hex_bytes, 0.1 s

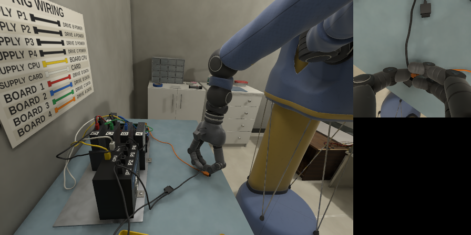R 122 389 444, -8 99 -14, -63 6 77, 0, tips 0 -15 159, 15 2 160, -15 11 159. Base. Camera 1231, 3 41 91, 100 -7 0

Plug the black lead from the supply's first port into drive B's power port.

7EA81084982373F7BBFFF800800800800800800800800800800800800
